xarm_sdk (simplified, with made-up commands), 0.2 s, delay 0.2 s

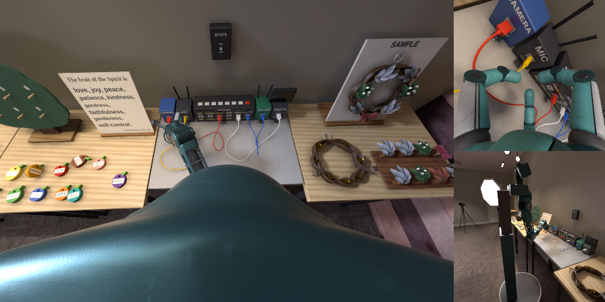R 535 226 94, 82 2 -57, 30 -87 40, 31, tips 0 -24 137, 21 12 136, -21 12 137. Base. Head 1 64. Camera 92 2 717, 43 1 -90, 2 -100 0
arm.set_servo_cartesian([534.5, 225.6, 94.3, 145.0, -46.0, 45.5])
arm.set_gripper_position(180)
arm.move_thumb(0.0, -23.9, 136.7)
arm.move_index(20.8, 12.0, 136.3)
arm.move_middle(-20.8, 12.0, 136.6)
base.move(0.0, 0.0, 0.0)
head.move(1.4, 64.2)

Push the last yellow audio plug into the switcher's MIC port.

arm.set_servo_cartesian([473.7, 202.5, 82.7, 154.2, -40.2, 25.7])
arm.set_gripper_position(185)
arm.move_thumb(0.0, -23.7, 136.5)
arm.move_index(21.1, 12.6, 136.2)
arm.move_middle(-20.7, 11.5, 136.6)
base.move(0.1, 0.0, 0.0)
